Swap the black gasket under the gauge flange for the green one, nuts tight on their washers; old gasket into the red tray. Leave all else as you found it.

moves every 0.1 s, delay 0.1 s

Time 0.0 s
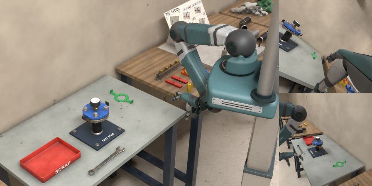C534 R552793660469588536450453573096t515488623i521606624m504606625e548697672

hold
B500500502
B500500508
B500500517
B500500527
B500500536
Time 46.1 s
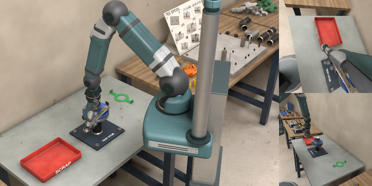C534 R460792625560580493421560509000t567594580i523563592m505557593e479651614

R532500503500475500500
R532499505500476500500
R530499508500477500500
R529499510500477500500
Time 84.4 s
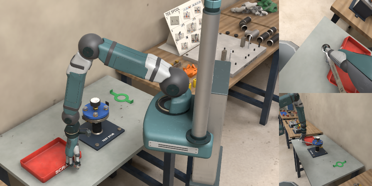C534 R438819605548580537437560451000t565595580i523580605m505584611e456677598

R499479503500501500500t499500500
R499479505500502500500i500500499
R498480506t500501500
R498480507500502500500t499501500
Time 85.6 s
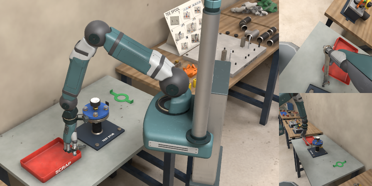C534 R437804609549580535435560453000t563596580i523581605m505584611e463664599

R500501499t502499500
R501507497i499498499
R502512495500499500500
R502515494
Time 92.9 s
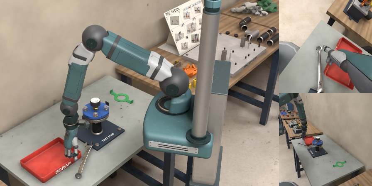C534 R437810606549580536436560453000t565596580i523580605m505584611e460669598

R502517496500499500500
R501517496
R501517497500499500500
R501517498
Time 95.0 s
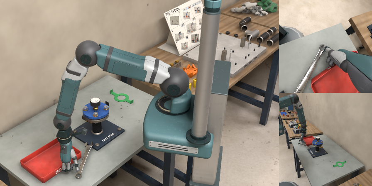C534 R427823604523580556471560426000t565596580i523580605m505584611e454682593

R500490500
R500493500
hold
hold
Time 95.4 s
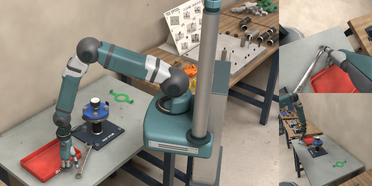C534 R427819604522580556471560425000t565596580i523580605m505584611e455679593

hold
R500490501500501501500
R500479503500504502500
R501471514500515505500
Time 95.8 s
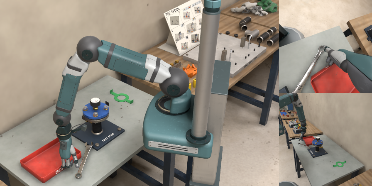C534 R427816604522580556470560426000t565596580i523580605m505584611e456677593

R503469526500528509500
R503471535500537513500
R504473538499541515500
R505475539498543515500
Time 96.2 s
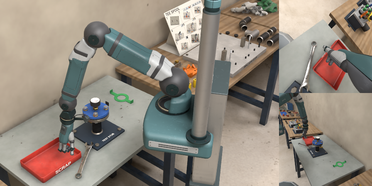C534 R429804614531584545436554445000t565596580i523580605m505584611e462666599

R505474540497543516500
R506474542497542517500
R507474542496542518500
R508475542495541518500
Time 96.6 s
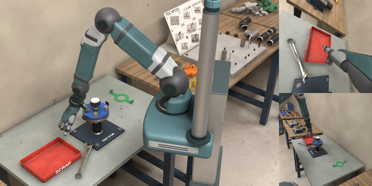C534 R431794629531593522406533494000t565596580i523580605m505584611e472656609

R508475542495540519500
R508476541495538520500
R509478537495534519500
R508483529496526515500
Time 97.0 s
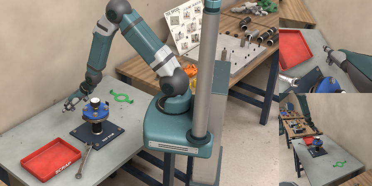C534 R433784644511599502411509545000t565596580i523580605m505584611e482649615

R506489520497517510500
R503494511498509505500
R501498504500503502500
R501500501
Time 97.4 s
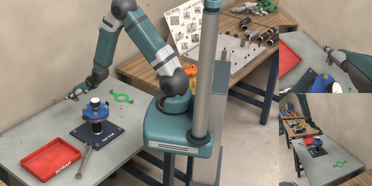C534 R434780651498600497423500563000t565596580i523580605m505584611e487646618

hold
hold
Rt507491506i500503506m500501502
Rt511462524i499510516m500504505
Rt495431540i499520518m500514511
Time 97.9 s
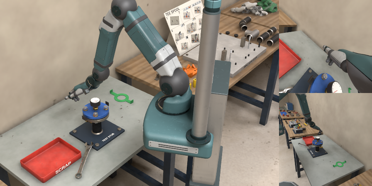C534 R434780651497600497422500563000t566595580i523581606m505584611e487646618

Rt458410539i499522512m500516511
Rt443424523i499513505m500516509
hold
Rt476478497i499500500m500505502
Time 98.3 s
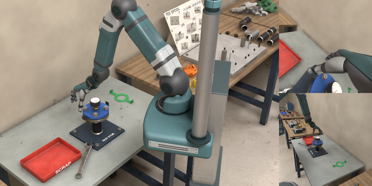C534 R434780651497600497422500563078t541510626i522606624m504601624e487646618

Rt491491497i500501500
Rt496501500i500498501m500498500
R501508502500501500500t498507501i500491501m500495500
R504519504t499508501i500494501
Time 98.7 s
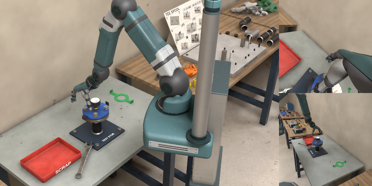C534 R434780651497600497422500563096t516489623i521606624m504606626e487646618

R505526505500502500500i500495500m500495500
R506528507500502500500i500499500m500495500
R518520519502501498500t500503501i500497501m500499500
R535508535506500495500t499500500i500499500m500498500
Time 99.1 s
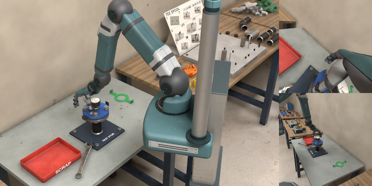C534 R436789653497600497424500565086t515497624i521598625m504599625e483653623

R545500549508500493500t498500500
R547500557509499492500t483498501
R535503549508499494500t472507505
R519502527t489503500
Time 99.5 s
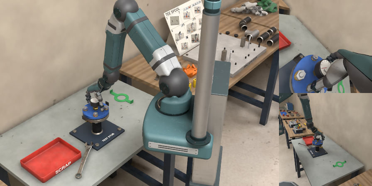C534 R452791670506600506425501566088t525493624i521596625m504598625e490654632

R508498503t484513503
R509497482501498500500t493505500
R496496466498498502500t499501500
R473498455494499505500
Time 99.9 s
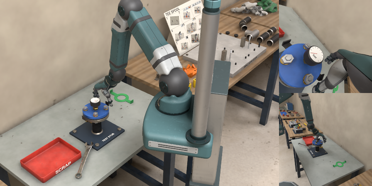C534 R458791674508599510425500566085t514497624i521597625m504598625e493654634

R457500448491500507500
R454502441490500507500m501496500
R461501463493500506500
R472503491i502495501
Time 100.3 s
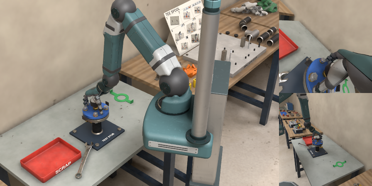C534 R445790655499600500424499565088t514497624i518602624m504598625e485652626

R495503519501500498500i501498500
R523501538506500495500
R541500550509500493500
R545499556510499493500t484503502
